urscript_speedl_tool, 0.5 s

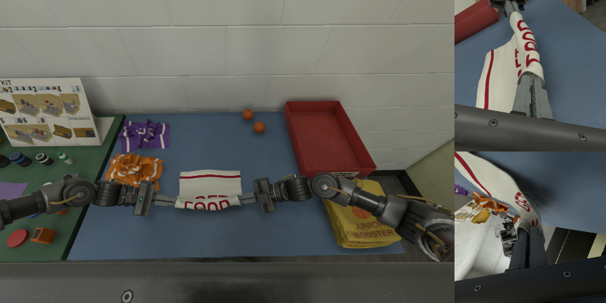R 42 647 249, -91 40 -3, 27 56 -78, 3. L -194 646 243, 91 41 3, -23 56 -80, 4. Base. Head 0 54. Camera 1509, 0 81 58, 100 0 0

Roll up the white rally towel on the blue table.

speedl(in_tool([-0.003, 0.065, 0.021, -0.26, 0.28, -0.28]), a=5) # right
rq_move(248) # right
speedl(in_tool([0.003, 0.065, 0.021, -0.26, -0.29, 0.29]), a=5) # left
rq_move(245) # left
set_base([0.000, 0.000, 0.000])
set_head([0.00, 0.00])
